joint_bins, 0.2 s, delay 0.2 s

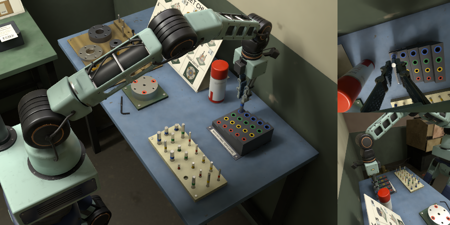R joints 10 61 22 60 -21 62 11, 680 9 92, 1 1 -100, 0 -100 -1, 12. Torso joints 399. Base. Camera -52 -704 1080, 35 58 -74, 85 -52 -1

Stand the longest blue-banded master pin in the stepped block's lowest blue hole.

128 130 128 128 128 126 128 0 128 128 128 128
